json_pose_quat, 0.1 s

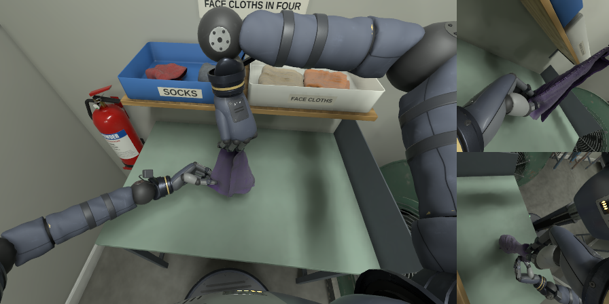R 428 -52 1155, 35 15 -93, -85 -38 -38, 0, tips 16 40 124, 21 52 126, 5 48 125, -13 47 122, -27 48 109. L 437 9 952, -33 -93 -17, -94 34 0, 0, tips 15 -39 125, 21 -53 126, 3 -50 127, -12 -47 122, -27 -49 109. Base. Head -6 52. Camera 125 -7 1488, 62 -6 -78, -10 -100 0
{"right": {"position": [0.428, -0.052, 1.155], "rotation": [0.160, -0.823, 0.535, -0.106], "gripper": 0.000, "thumb": [0.016, 0.040, 0.124], "index": [0.021, 0.052, 0.126], "middle": [0.005, 0.048, 0.125], "ring": [-0.013, 0.047, 0.122], "little": [-0.027, 0.048, 0.109]}, "left": {"position": [0.437, 0.009, 0.952], "rotation": [0.526, 0.440, -0.626, 0.371], "gripper": 0.000, "thumb": [0.015, -0.039, 0.125], "index": [0.021, -0.053, 0.126], "middle": [0.003, -0.050, 0.127], "ring": [-0.012, -0.047, 0.122], "little": [-0.027, -0.049, 0.109]}, "base": [0.000, 0.000, 0.000], "head": [-0.098, 0.900]}

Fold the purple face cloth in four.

{"right": {"rotation": [0.160, -0.823, 0.534, -0.107], "thumb": [0.021, 0.077, 0.104], "index": [0.019, 0.029, 0.115], "middle": [0.005, 0.038, 0.119]}, "left": {"thumb": [0.020, -0.079, 0.103], "index": [0.019, -0.031, 0.115], "middle": [0.006, -0.036, 0.119], "ring": [-0.012, -0.048, 0.122], "little": [-0.027, -0.050, 0.109]}, "head": [-0.101, 0.899]}
